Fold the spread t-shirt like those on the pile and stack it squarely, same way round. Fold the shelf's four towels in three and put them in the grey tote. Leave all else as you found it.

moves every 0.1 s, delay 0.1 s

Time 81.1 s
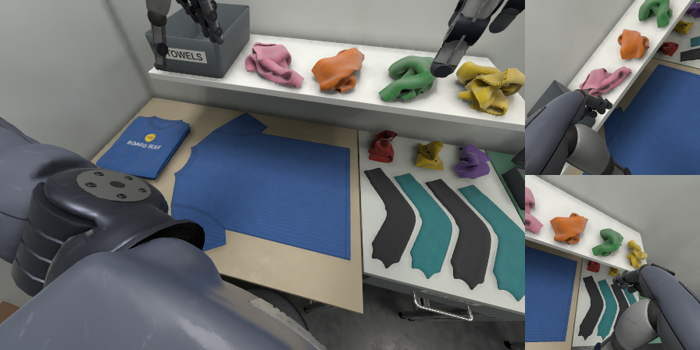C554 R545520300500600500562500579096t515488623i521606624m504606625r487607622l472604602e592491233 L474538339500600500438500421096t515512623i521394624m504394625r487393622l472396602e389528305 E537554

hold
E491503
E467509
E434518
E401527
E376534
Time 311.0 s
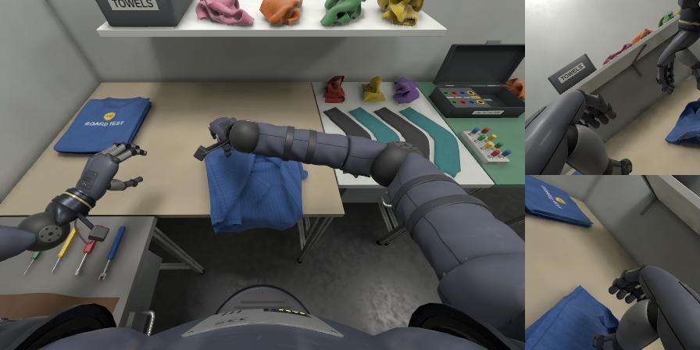C555 R470620364485596525451471582060t515509624i521584625m504585625r487585622l472587609e569583313 L419610335526566570477575438060t515491624i521415625m504416626r487415622l472413609e363543242 E500554

hold
hold
R500500500 B500500501
B500500511
B500500529
R499500499 L499499499 B500500545
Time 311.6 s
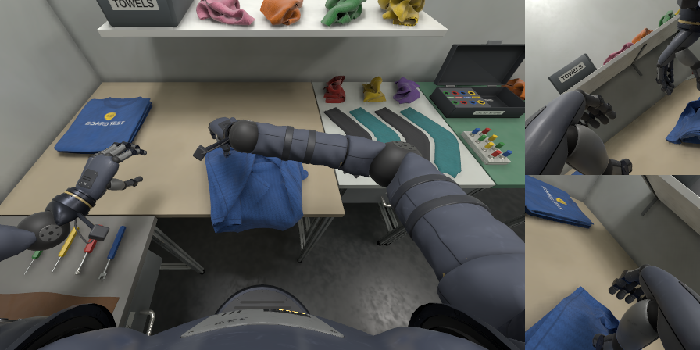C555 R469620364485596525451470582060t515509624i521584625m504585625r487585622l472587609e568583313 L419610335526566571477575438060t515491624i521415625m504416626r487415622l472413609e363543242 E500554

R497499499500499500500 L497500498 B500500551
B500500546
B500500531
L502499501
R504501501 L503499502
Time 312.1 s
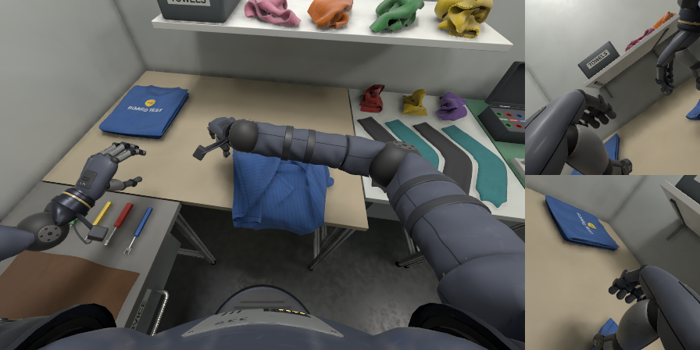C555 R469619364484596525450470582060t515509624i521584625m504585625r487585622l472587609e568583314 L419610335526566571477575438060t515491624i521415625m504416626r487415622l472413609e363543241 E500554

hold
L501500500
hold
hold
hold
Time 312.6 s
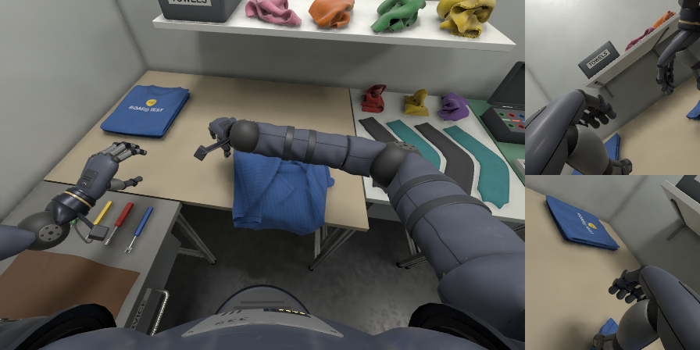C555 R470620364484596525450470582060t515509624i521584625m504585625r487585622l472587609e569583313 L419610335526566571477575438060t515491624i521415625m504416626r487415622l472413609e363543242 E500554

hold
R501501502t500506500i500494500m500494500r500494500l500494500 L505502497501500500500t500494500i500506500m500506500r500506500l500505500
R501502504499501500500t500512500i500488500m500488500r500488500l500488500 L510504493502500499500t500488500i500512500m500512500r500512500l500511500
R502504507498502499500t500507500i500492500m500492500r500492500l500493500 L517507489504500498500t500488500i500512500m500512500r500512500l500511500
R503506509497503499500t500509499m500498499r500494500l500495500 L524510486506499498500t500490500i500510500m500506500r500507500l500510500
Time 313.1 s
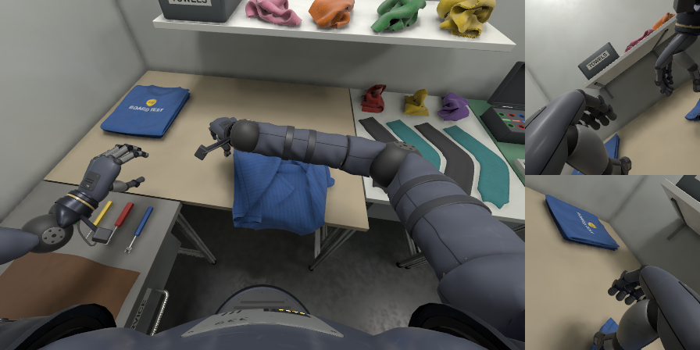C555 R470620365485596525451471582051t515514625i521579626m504579626r487580622l472581609e568583313 L421611334527565571477576439051t515486624i521421625m504421626r487420622l472419610e363545242 E500554

R504507511497504499500t500501500i500497500m500497500r500497500l500498500 L530513483507499498500t500497500m500505500r500505500l500504500
R504508513497504498500i500498500m500499500l500497500 L533514480508500497500t500498500l500503500
R504508514496504498500t501512497i500491498m500494499 L534515480508500497500m500502500
R504508514496504499500t500502500i500499500m500498500 L535516481508500497500t501490498i500506499m500503499
R504508513497505499500t500509498i500495499m500497499 L535517481508500497500t500498500i500502500m500501500
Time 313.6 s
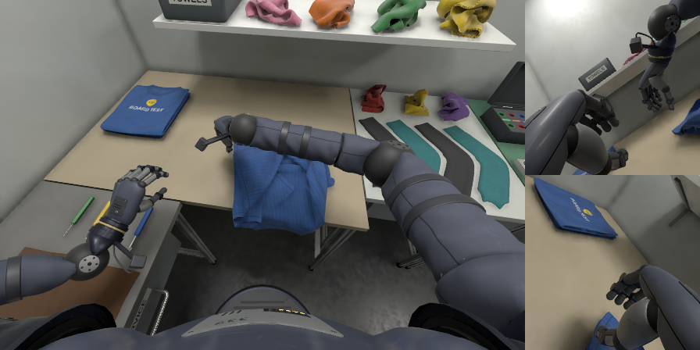C555 R472624371489597520456477587037t515521624i521572625m504574625r487573622l472575609e565582313 L437617325528553580482584450032t515478624i521430625m504430626r487430622l472428610e363566240 E500554

R504508513497505498500t499495502i500503501m500501501 L534517482508499497500t500491498i500505499m500503499
R504508513497504498500t499496501 L534517482508499498500t499503501i500497500m500499500
R505508514497504499500 L534517483508500498500
R505508514496504499500 L534518483507499498500t500505501
R504508513496504498500i500501500 L535518483506498498500
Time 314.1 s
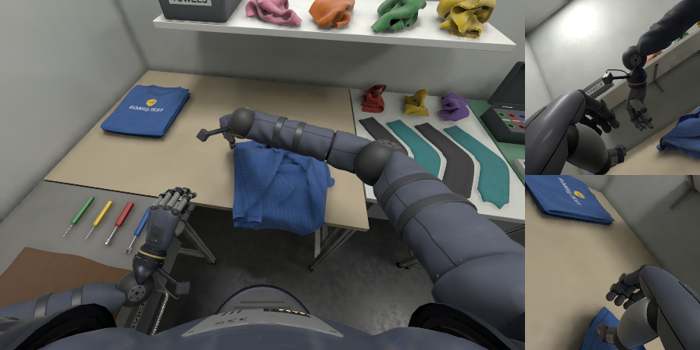C555 R474629378493599514463484591035t515522624i521571625m504572625r487573622l472575609e561582314 L455626315529539587487592463026t515473624i521432625m504431625r487430622l472428610e373593235 E500554

R504508514497504498500 L535518482505498498500
R504508513497504499500 L534519482504497498500
R504508514497504499500 L534520483504497499500
R504508513497504498500e486494502 L534520485504497499500
R505508513497504498500e485489504 L534520487504497499500
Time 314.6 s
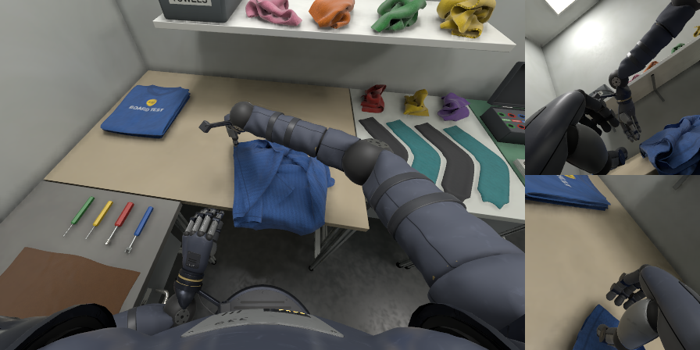C555 R477633384496600508469491595036t515521624i521572625m504572626r487573622l472575609e554582314 L472634307526530592492595471030t515476624i521431625m504430625r487430622l472428610e390614229 E500554

R504508514497504498500e484489502 L535520489504497499500
R504507513497504499500e483493501 L533518494503496499500
R503506511497504499500 L529516498501496500500
R502504508498503499500 L521512500500497500500
R501503505 L514508501499498500500
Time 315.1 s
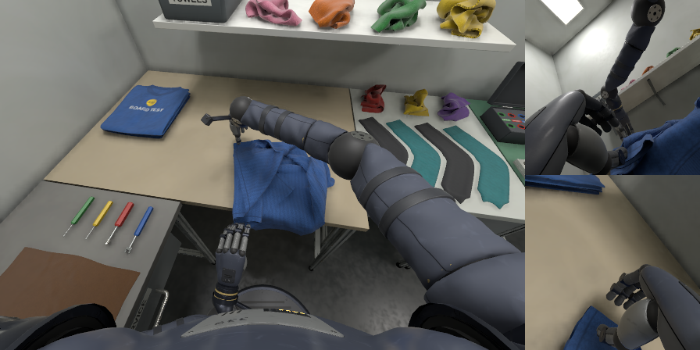C555 R479638392499600501476499597036t515521624i521572625m504572626r487573622l472575609e545578314 L491645301519523595495597477030t515476624i521431625m504430625r487430622l472428610e410627226 E500554

R501501502 L507504501
L502501500
hold
hold
hold
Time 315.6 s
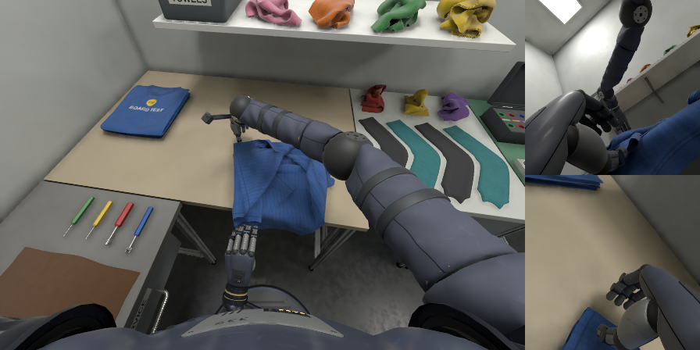C555 R479638393500600501477499597036t515521624i521572625m504572626r487573622l472575609e543577314 L495648301517524596495597476030t515476624i521431625m504430625r487430622l472428610e414629226 E500554

R500502500 L501501502
R500505500 L503502506
R500507500 L505502510
R500509499 L505502514
R500512499 L505501517
R500513499 L504500519
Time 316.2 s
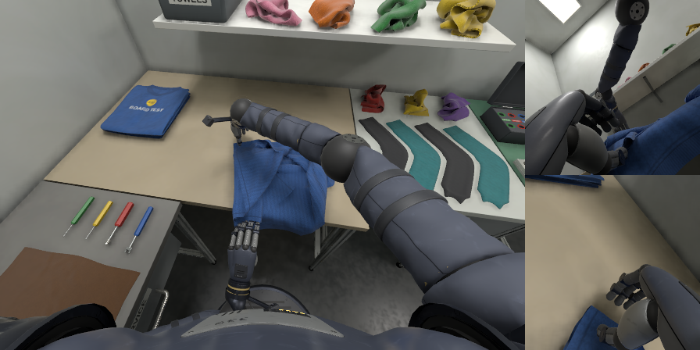C555 R479641393500600500477499597036t515521624i521572625m504572626r487573622l472575609e543579313 L496649305517524595495597476030t515476624i521431625m504430625r487430622l472428610e417630229 E500554

R500513499 L503500519
R500511500 L502500517
R501508500 L502499512
R500505499 L502499508
hold
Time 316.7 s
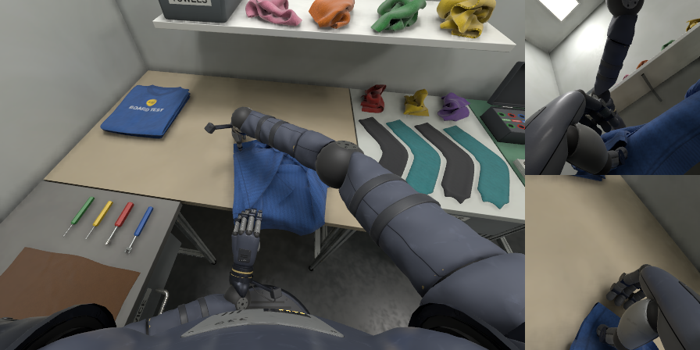C555 R480648393500600500478500597036t515521624i521572625m504572626r487573622l472575609e541582312 L498649314518524595496597476030t515476624i521431625m504430625r487430622l472428610e419631234 E500554

hold
R500502500t501499500
hold
Rt501504500i500496500m500495500r500495500l500496500 Lt500496500i500503500m500504500r500505500l500504500
Ri500495500r500494500l500495500 Lt500495500r500506500l500505500
Ri500495500m500494500r500494500l500495500 Li500503500m500505500r500506500l500505500
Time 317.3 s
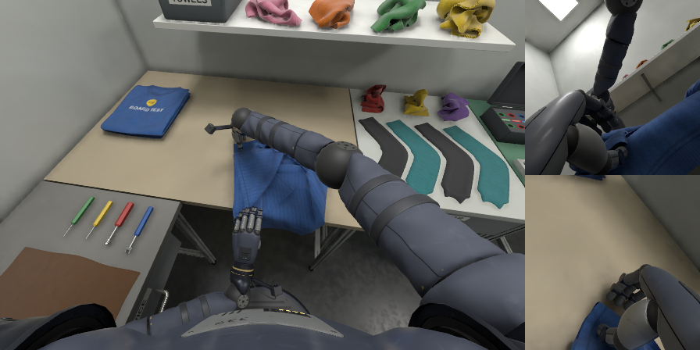C555 R480648393500600500478500597033t515522624i521571625m504570626r487571622l472573609e540582312 L498648315517524595495597476027t515474624i521432625m504432625r487432622l472430610e419632235 E500554

Rt500504500i500495500m500494500r500494500l500495500 Lt500496500i500503500m500505500r500506500l501506500
Rt500504500i500495500m500494500r500494500l500495500 Lt500496500i500503500m500505500r500506500l501506500
Rt500504500i500495500m500494500r500494500l500495500 Li500503500m500505500r500506500l500506500
Rt500505500i500495500m500494500r500494500l500494500 Lt500496500i500503500m500505500r500506500l500506500
Rt500505500i500495500m500494500r500494500l500494500 Lt500496500i500503500m500505500r500506500l500506500
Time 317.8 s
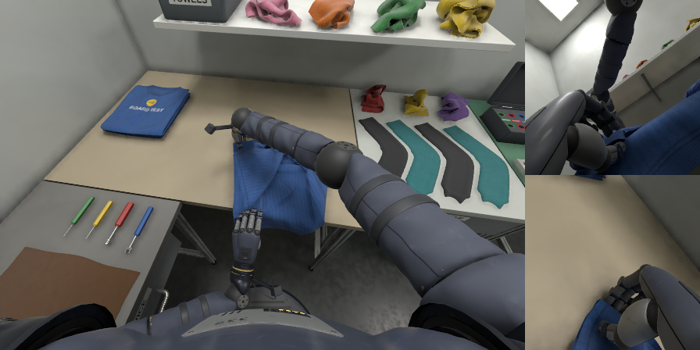C555 R479648393500600500477500597022t515527624i521564625m504562626r487562622l472566609e540582312 L498648315517524595495597476016t515468624i521436625m504439625r487440622l473438610e419632235 E500554

Rt500505500i500495500m500494500r500494500l500494500 Lt500496500i500504500m500505500r500506500l500506500
Rt500505500i500494500m500494500r500494499l501494500 Lt500496500m500505500r500506500l500506500
Rt500506500i500494500m500494500r500494499l501494500 Lt500496500i500504500m500505500r500506499l500506500
Rt500506500i500494500m500494500r500494500l500494500 Lt500495500i500504500m500505500r500506499l500506499
Rt500507499i500494499m500493499r500495500l500494500 Lt500495500m500505500
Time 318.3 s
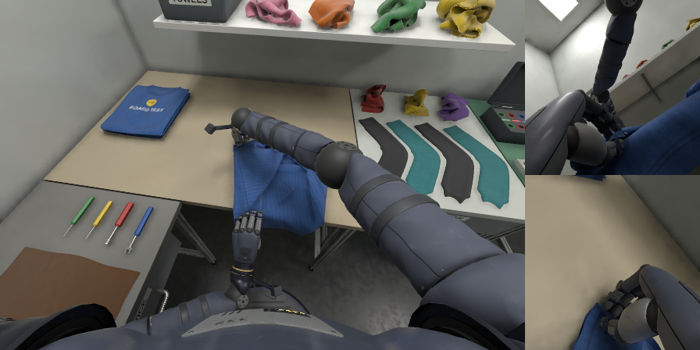C555 R479648393500600500477499597007t515533625i521555626m504553626r487552621l473556609e540582312 L498648315517524595495597476004t515463625i521442625m504446626r487450622l472448610e419632235 E500554

Rt500507499i500494499r500495500l500494500 Lt500494499i500504500m500506499
Rt500507500i500494499 Lt500492499i500505500m500506499
Rt501508498i499497499 Lt500495499i500505500
Rt502523491i498489495m501493496 Lt500496499i500507500m500503499
Rt504536483i498482492m501489494 Li500508498
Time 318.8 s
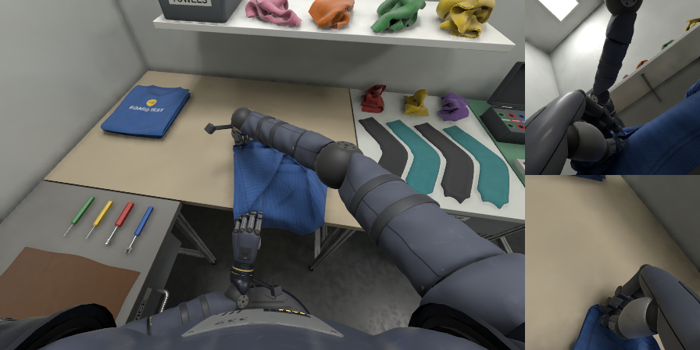C555 R479648393500600501477499597000t515535626i521550626m503549626r487547622l472549610e540582312 L498648315517524596495597476001t515463626i521444626m504449627r487453621l472451609e419632235 E500554

Rt505539481i498481491m502488494 Li500508498
Rt505538481i499481491 Lt500486496i499506498m500505498
Rm503491495 Lt502473490i498511495m501508496
Lt504461481i498518491m501512493
Lt505459479i498520490m502513493
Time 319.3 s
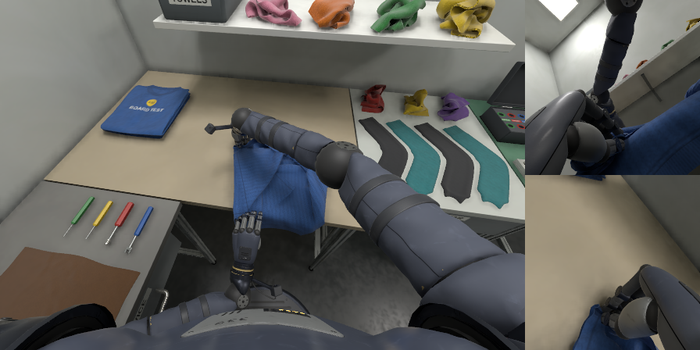C555 R479648393500600501477499597000t515538625i521550625m503545625r487547621l472549610e540582312 L498648315517524595495597476000t515463626i521448626m504450627r487453621l472451609e419632235 E500554

hold
hold
hold
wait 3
R501496500 L500496501
R502489500501500500500 L500490502
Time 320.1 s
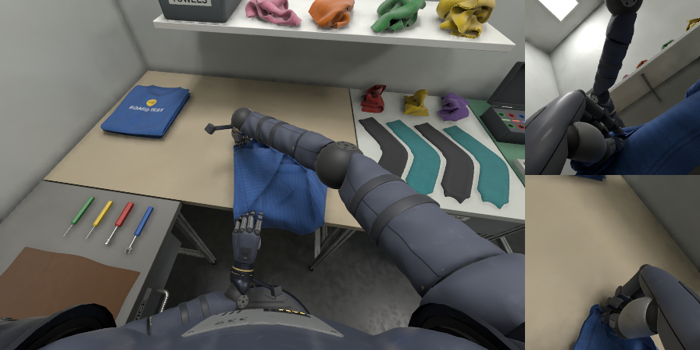C555 R479648393500600501477499597000t515538625i521550625m503545625r487547621l472549610e540582312 L498648315517524595495597476000t515462625i522448626m502451626r487453621l472451609e419632235 E500554

R504480499502500500500 L499483503499500500500
R507472497503501501500 L499478504497500500500
R510466495505502502500e533488508 L498475506495501501500
R514465494507503502500e536487507 L497473508494502502500
R519466492509504501500 L495473511493503502500
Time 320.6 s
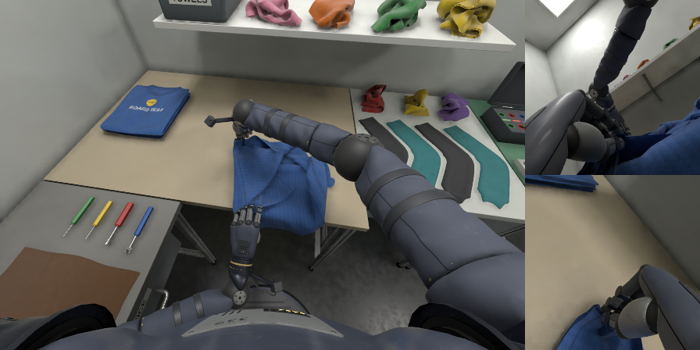C555 R482636391498600506479494598000t515539625i521550625m503545625r487547621l472549610e551578315 L498639317518528594495596472000t515462625i522448626m502451626r487453621l472451609e416630233 E500554

R522468491509504501500 L494475513492504502500
R524473490508504502500 L494478514492505501500
R524478491507504502500 L494481514493504501500
R520484493505503501500 L495486511495503501500
R514490495503501500500 L497492508496502501500
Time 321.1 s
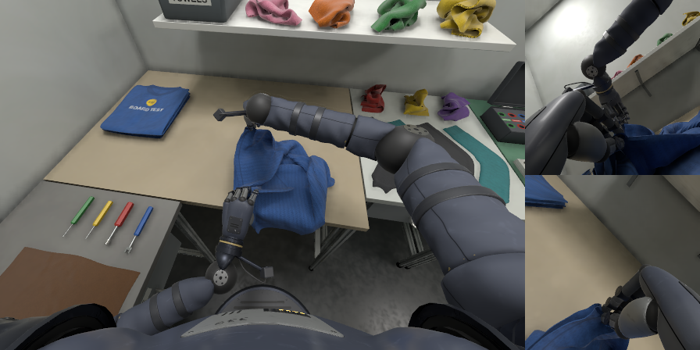C555 R494620387497597522487478597000t515539625i521549625m503545625r487547621l472549610e571574315 L495627324523542588489591459000t515462625i522448626m502451626r487453621l472451609e410628233 E500554

R506496498 L498496504
R502499500
R500500500
hold
hold
hold
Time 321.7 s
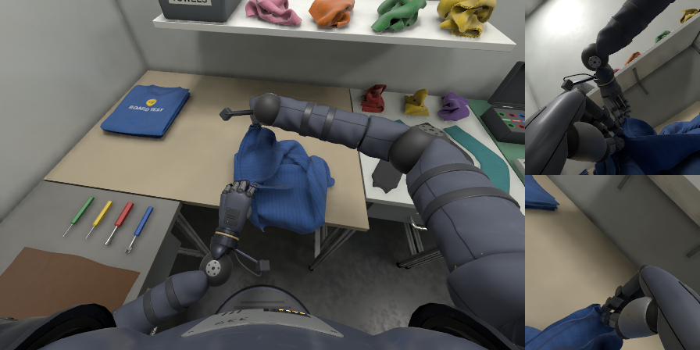C555 R498617386497597525488475596000t515539625i521549625m503545625r487547621l472549610e575574314 L494625326524546586487589456000t515462625i522448626m502451626r487453621l472451609e409627234 E500554

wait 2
R500494498502500500500 L501502499501500500500
R500487495504499501500e507493500 L502504497502499500500
R501478491507497502500 L503508494503498499500
R501471487509495502500 L503511491504498499500
R501466484511494502500 L504514490505497499500
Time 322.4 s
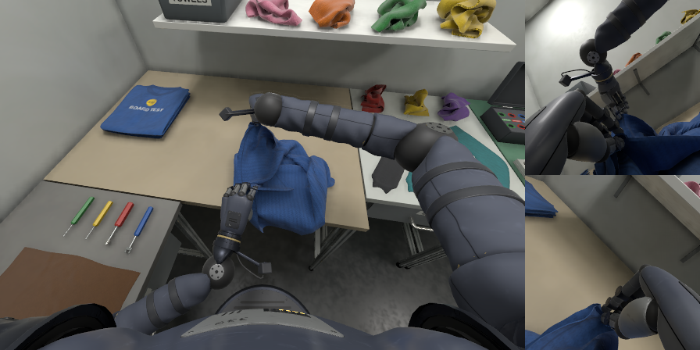C555 R498612384495595530486469594000t515539625i521549625m503545625r487547621l472549610e578572314 L495627325523543587489590458000t515462625i522448626m502451626r487453621l472451609e410628233 E500554

R500462482513493503500 L505515490505497499500
R499460481513493503500e520491495 L505516491506497499500
R499460481512494503500e518488496 L504517491506497499500
R498461480511495503500e513489497 L503518491506497498500
R498462479510496503500t505536481e512491497 L503518492505497499500
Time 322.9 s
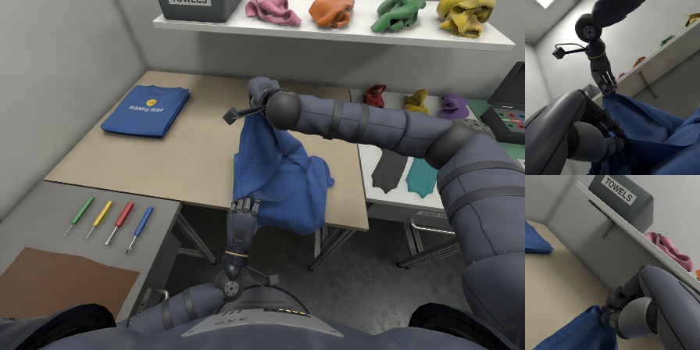C555 R497591375486586550477448582000t515539625i521549625m503545625r487547621l472549610e588568312 L497635320519533592493594467000t515462625i522448626m502451626r487453621l472451609e414629232 E500554

R497462479510496503500e508491498 L503518492504498499500
R497463479509496504500e507491498 L502517493503499499500
R497466480508496503500e507492498 L501517494503500500500
R498471482508497502500e505492499 L501515496502500500500
R498479486506498502500 L501512497501500500500
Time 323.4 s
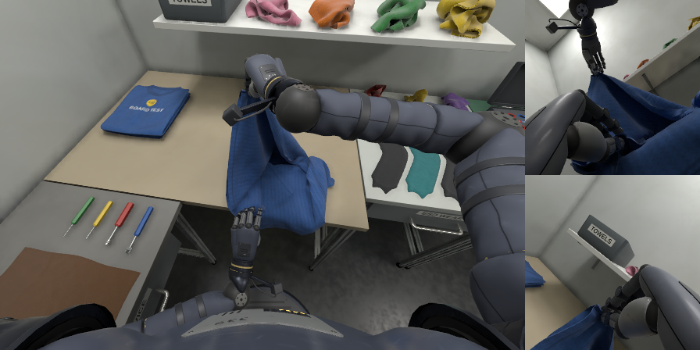C555 R495571365477574563475433570000t515539625i521549625m503545625r487547621l472549610e593563310 L498644316517525595495597475000t515462625i522448626m502451626r487453621l472451609e418631233 E500554

R498486491504498502500 L501508498501500500500
R499492496
R500498499
L499500500
hold
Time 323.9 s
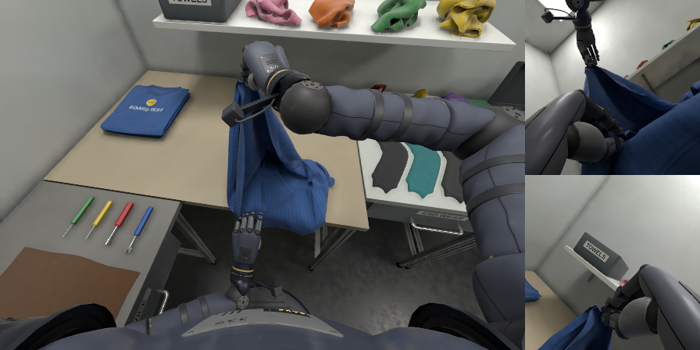C555 R494563360474569567475428565000t515539625i521549625m503545625r487547621l472549610e594561310 L498648315517524596495597477000t515462625i522448626m502451626r487453621l472451609e420632234 E500554

hold
hold
hold
Lt504462480m503511493r500499500
Lt503473488i498511495m503504496r500493501l499494501
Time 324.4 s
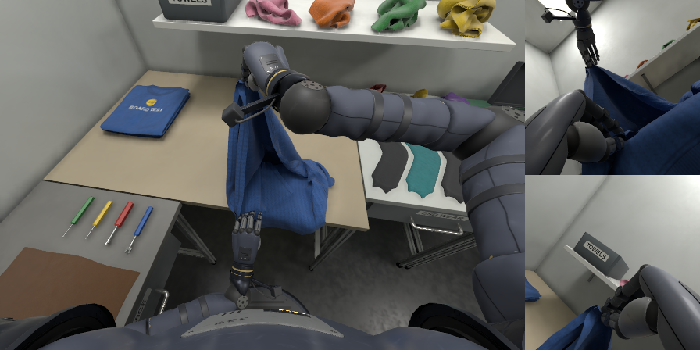C555 R494564360474569567475428565000t515539625i521549625m503545625r487547621l472549610e594561310 L498648315517524596495597477000t515462625i522448626m502451626r487453621l472451609e419632234 E500554

Lt500498497i499491501m501491499r500487501l499484502
Lt498516500i499484501m498481499r499480501l500478501
Lt498520500i500482499m498483499r500480500
Lt499520500i500485498m499486499r501487499l501492499
Lt500508500i500493499m499493500r501493499l501494499
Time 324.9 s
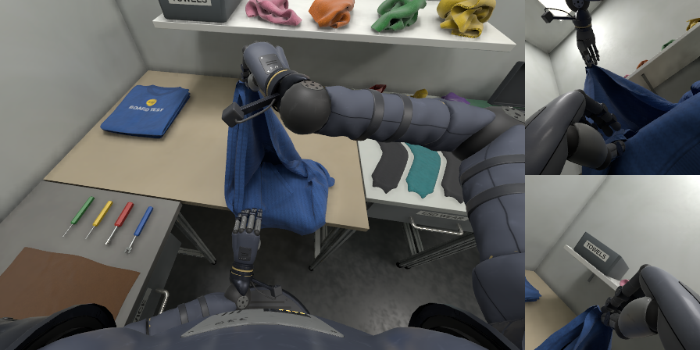C555 R494564360474570567475428565000t515539625i521549625m503545625r487547621l472549610e594561310 L498648315517524596495597476022t515471625i521434627m505434626r486434622l471431610e419631234 E500554

Li500498500
Lt500499500
Li500501500
hold
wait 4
R500496499 L499500493t500507500i500494500m500493500r500493500l500493500
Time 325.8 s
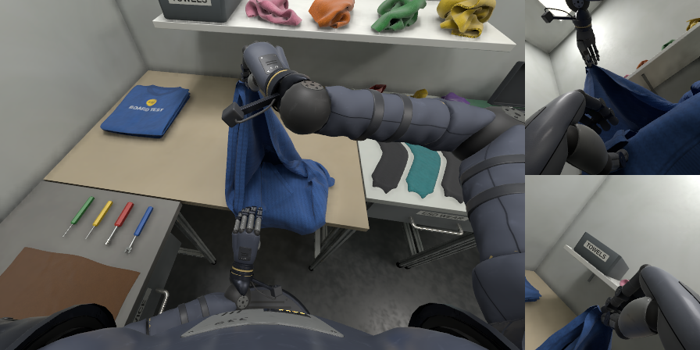C555 R494564360474570567475428565000t515539625i521549625m503545625r487547621l472549610e594561310 L498648315517524596495597476036t515479624i521427625m504428625r487427621l472425609e419631234 E500554

R500492497501500500500 L497499484i500493500
R500487495503500501500 L495498475
R499482494504500502500 L493496471
R500477494504500502500e500489501 L491493479500502500500
R500475494504499501500e501486500 L487489492500504500500
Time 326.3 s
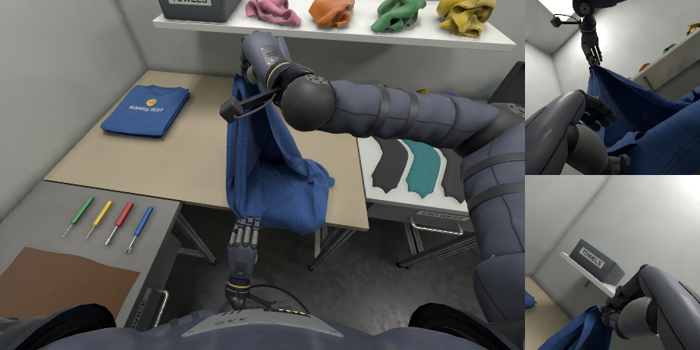C555 R494557359472566570476425562000t515539625i521549625m503545625r487547621l472549610e594560310 L495646304517524595495597476050t515485624i521421625m504421626r487421621l472418609e416630228 E500554

R500475494504499501500e500487500 L479481502499505500500e470485499
R500475493504499502500 L471475506499506500500
R500475493503499502500 L465472508499506500500
R499473494503499501500 L463470509499507500500
R500474494504499501500 L466476510498508501500
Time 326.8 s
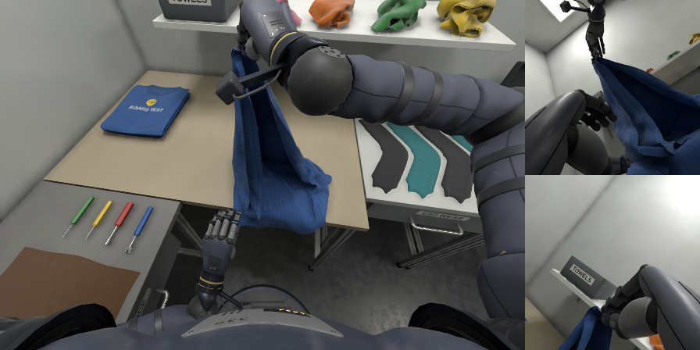C555 R494543355470561573477421556000t515539625i521549625m503545625r487547621l472549610e594553310 L482634306527526593492597475050t515485624i521421625m504421626r487420621l472418609e398620228 E500554

R500474494504499502500e500485499 L470482511497509501500
R500474494504499502500e501485499 L472485513496511502500
R500474495503499502500 L474486516496512502500
R500474495503499502500 L475488520496512502500
R500475495504499501500 L477491522495512503500
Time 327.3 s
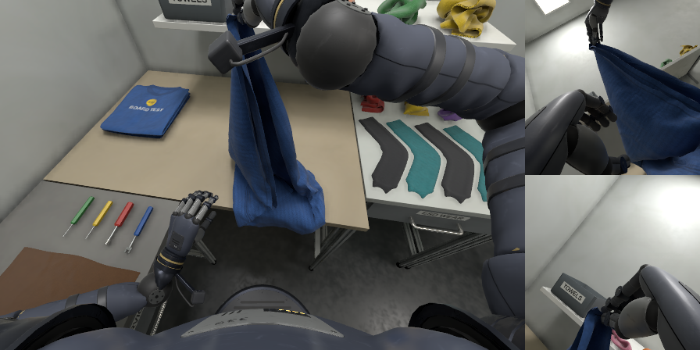C555 R494530353467555576478417551000t515539625i521549625m503545625r487547621l472549610e594546310 L468626312542532585485595471050t515485624i521421625m504421626r487420621l472418609e377600236 E500554

R501477495504499501500 L480493522496511503500
R501479496503499501500 L484494520497509502500
R501485497502500501500 L488497515497507501500
R500489498502500501500 L492498510498504501500
L496500505499502501500
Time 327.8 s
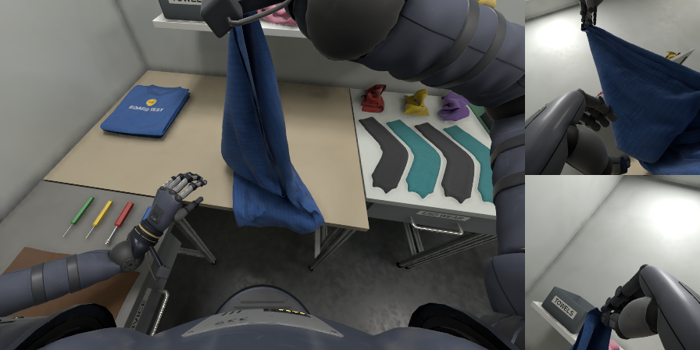C555 R494518350465550579479414546000t515539625i521549625m503545625r487547621l472549610e593542310 L458622323557540572475591468050t515485624i521421625m504421626r487420621l472418609e369585243 E500554

R500498499
hold
hold
hold
hold
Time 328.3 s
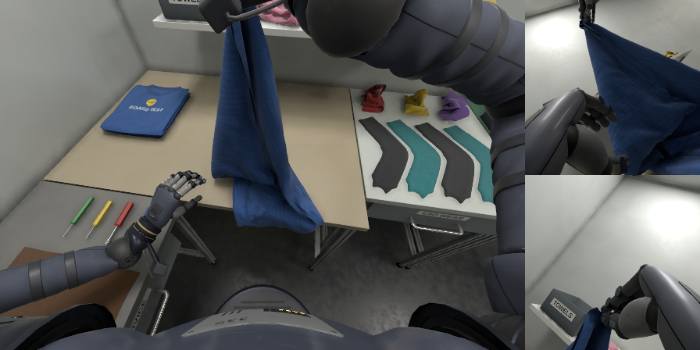C555 R494517350464549579479413545000t515539625i521549625m503545625r487547621l472549610e593541310 L458622324557541571474591468050t515485624i521421625m504421626r487420621l472418609e368584244 E500554

hold
L501500499
hold
hold
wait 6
L503500500501499499500t500505500i500496500m500496500r500495500l500495500
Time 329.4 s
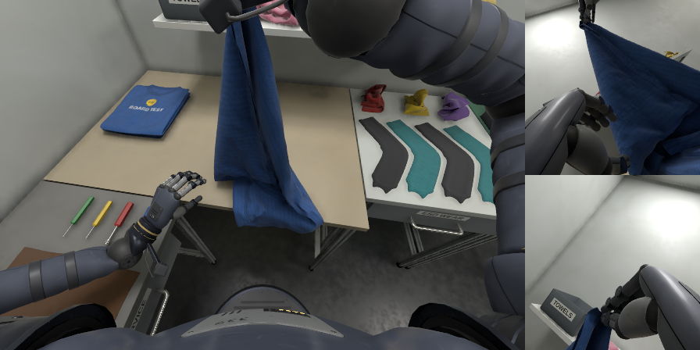C555 R494517350465550579479413545000t515539625i521549625m503545625r487547621l472549610e593541310 L458622324557541571474591468050t515485624i521421625m504421626r487420621l472418609e369584244 E500554

L507500499502498498500t500513500i500487500m500487500r500487500l501491499
L513500499504497497500t500520500i500481500m500481500r500481500l501486497
L518501499506496497500t500516500
L523501499507494496500l500493497
L525501499508493496500r500497500l499496498
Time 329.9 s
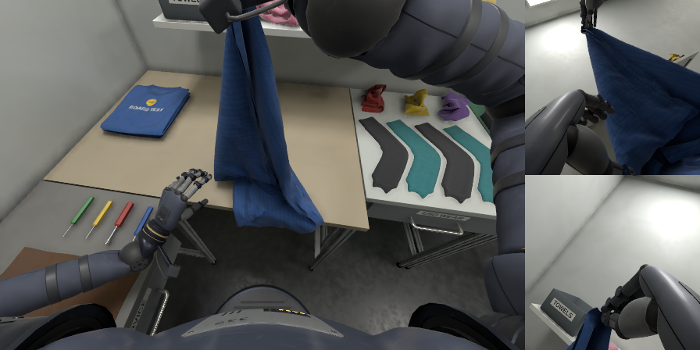C555 R494517350465550579479413545000t515539625i521549625m503545625r487547621l472549610e593541310 L462622323556536575478593471080t515501625i521405626m504406626r487405622l473407608e372592244 E500554

L527501500508493495500
L528501501508494495500
L528502502508494495500
R500500500 L528502502508494495500
L529501502508493496500
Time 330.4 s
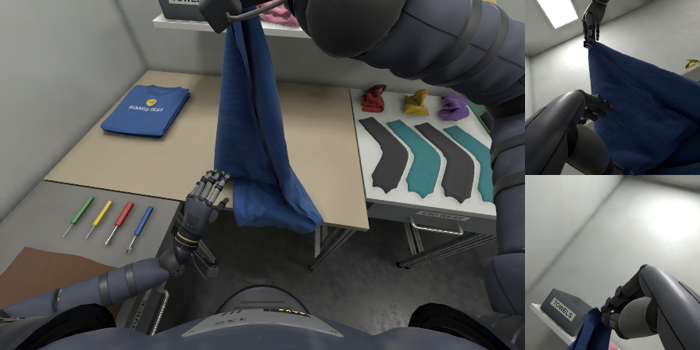C555 R494517350465550579479413545000t515539625i521549625m503545625r487547621l472549610e593541310 L477623324547518586491598485090t515506624i521401625m504401626r487400622l473404606e386611243 E500554

L530501502508493496500
L532502502508493496500
L534502502508493497500
L535503503508493497500
L533504505508493497500
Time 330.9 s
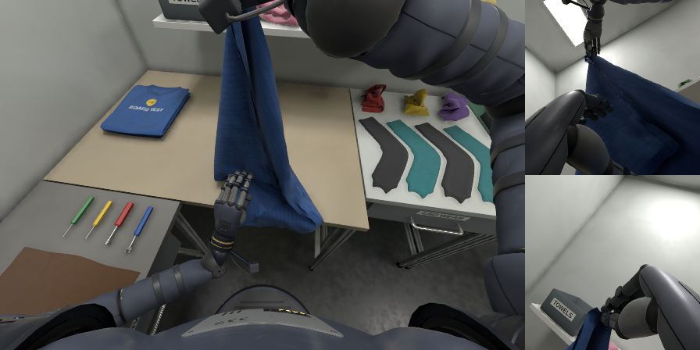C555 R494517350465550579479413545000t515539625i521549625m503545625r487547621l472549610e593541310 L494623325536501593499600500090t515506624i521401625m504401626r487400622l473404606e407626246 E500554

L527503510507495498500
L520502515505496498500
L514501520503498499500e525504514
L511501523502499500500e519501514
L507500520501500500500
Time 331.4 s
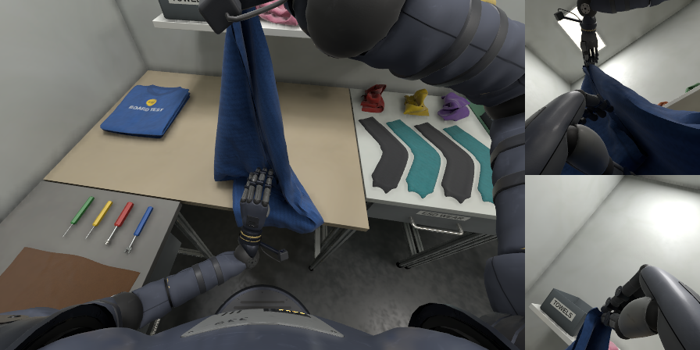C555 R494517350465550579479413545000t515539625i521549625m503545625r487547621l472549610e593541310 L507624332527488596503599511090t515506624i521401625m504401626r487400622l473404606e427632252 E500554

L503500514
L501500507
hold
hold
hold
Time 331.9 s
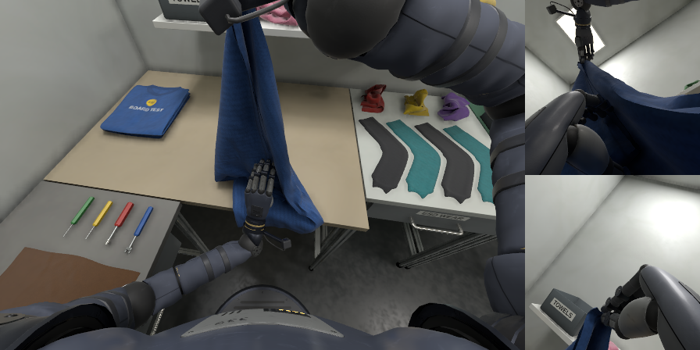C555 R494518350465550579479413545000t515539625i521549625m503545625r487547621l472549610e593541310 L509624338527487595503599512090t515506624i521401625m504401626r487400622l473404606e431632257 E500554

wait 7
L501500500t500498500i500501500m500501500r500502500l500502501
L502500501t500495500i500505500m500504500r500505500l500505502
L503500501t500495500
Lt500495500i500504500m500505500r500505500l500504502
L501500500t500495500i500504500m500505500r500505500l500507501
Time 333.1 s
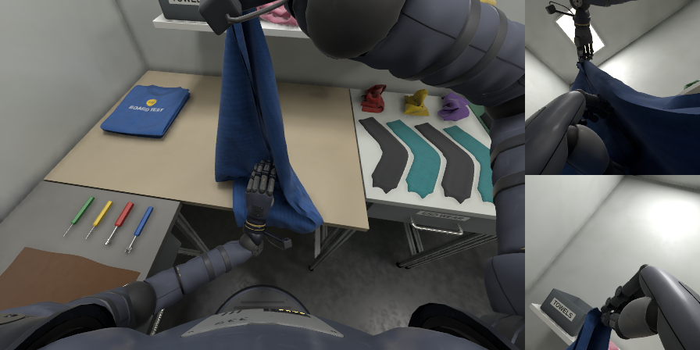C555 R494518350465550579479413545000t515539625i521549625m503545625r487547621l472549610e593541310 L510624339527487595503599512082t515502624i521405626m504404626r487404622l473408608e431632257 E500554

Lt500495500i500504500m500505500r500505500l500506501
Lt500495500i500504500m500505500r500505500l500503500
Lt500495500i500504500m500505500r500505500l499498499
Lt500495500i500504500m500505500r500505500l499497498
Lt500496500i500504500m500505500r500505500l499497498
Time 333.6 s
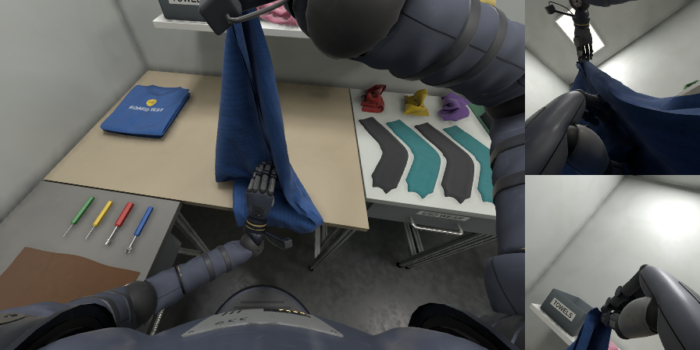C555 R494518350464549579479413545000t515539625i521549625m503545625r487547621l472549610e593541310 L510624339527487595503599512069t515495624i521411626m504411626r487411621l473418611e431632257 E500554

Lt500496500i500504500m500505500r500505500l499497498
Lt500496500i500504500m500505500r500505500l499496498
Lt500496500i500505500m500505500r500505500l499492498
Lt500496500i500505500m500505500r500505500
Lt500496500i500505500m500505500r500505500
